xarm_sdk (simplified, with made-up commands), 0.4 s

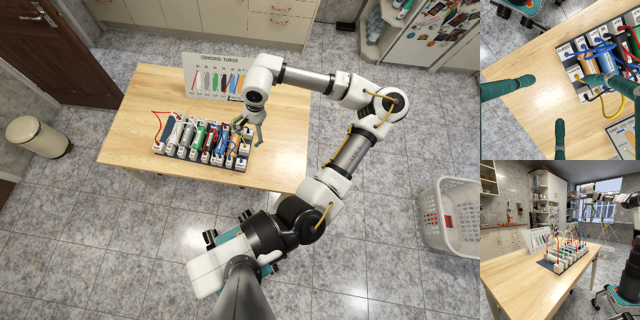R 394 -253 337, 0 0 -100, 100 -8 0, 80, tips 0 -47 200, 40 23 200, -40 23 200. Base. Camera 45 -33 1121, 32 -16 -93, -44 -90 0
arm.set_servo_cartesian([394.2, -253.4, 336.7, 179.7, -0.2, 85.5])
arm.set_gripper_position(390)
arm.move_thumb(0.0, -46.6, 199.7)
arm.move_index(40.2, 23.2, 199.7)
arm.move_middle(-40.4, 23.2, 199.7)
base.move(0.0, 0.0, 0.0)

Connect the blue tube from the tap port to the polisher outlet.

arm.set_servo_cartesian([341.6, -331.2, 342.1, 180.3, -0.1, 72.9])
arm.set_gripper_position(394)
arm.move_thumb(0.0, -46.9, 199.7)
arm.move_index(40.6, 23.6, 199.7)
arm.move_middle(-40.8, 23.6, 199.7)
base.move(0.1, 0.1, 0.0)
